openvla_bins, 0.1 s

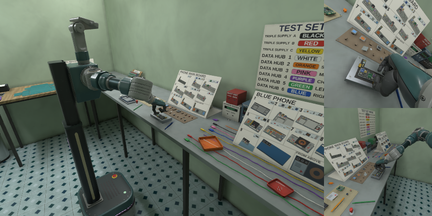R -12 42 1261, 12 89 44, 88 -30 37, 5, tips 17 33 106, 18 61 108, 6 44 74, -10 40 66, -22 39 59. Base. Camera 565, -5 -92 -39

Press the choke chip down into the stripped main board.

127 126 128 131 142 130 11 128 128 128 128 128 128 128 128 128 128 128 128 128 128 128 128 128 128
